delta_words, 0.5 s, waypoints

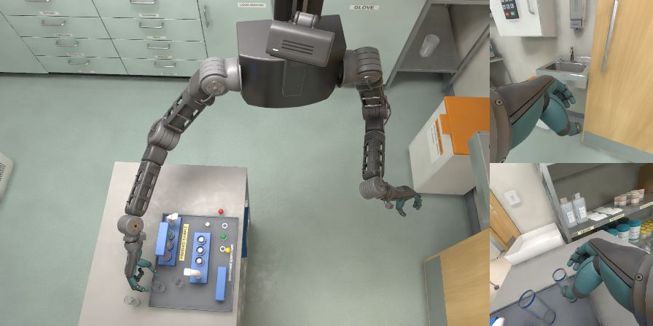R -396 1459 205, 60 65 -47, -61 0 -79, 43, tips 15 18 125, 24 76 126, 6 76 125, -10 40 66. L 594 1476 472, 40 81 -43, -85 16 -50, 41, tips 15 -19 124, 24 -75 125, 6 -75 125, -10 -40 66. Camera 1570, -3 91 42, 100 3 0

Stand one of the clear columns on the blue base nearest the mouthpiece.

R right 17 down 24 near 13 close 16t500508500i500489500m500491500r500500500 L right 0 close 1t500500500i500499500m500500500r500500500
